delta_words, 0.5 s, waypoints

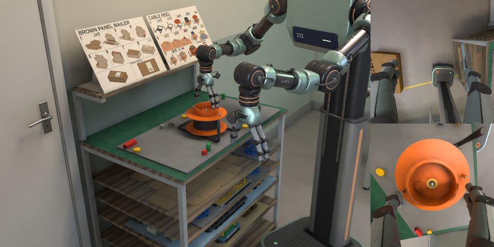R 72 684 1832, -3 100 -1, 60 1 -80, 126, tips 0 -72 146, 12 73 147, -12 73 147. L 174 584 1140, 0 100 0, -53 0 85, 126, tips 0 75 145, 12 -74 147, -12 -74 147. Base. Camera 853, -1 40 92, 100 4 0

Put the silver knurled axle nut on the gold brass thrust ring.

R left 34 up 12 away 17 tipnear 1 cw 9 tipleft 1 close 22t500512499i500486500m500486500 L away 1 tipaway 0 B500500500
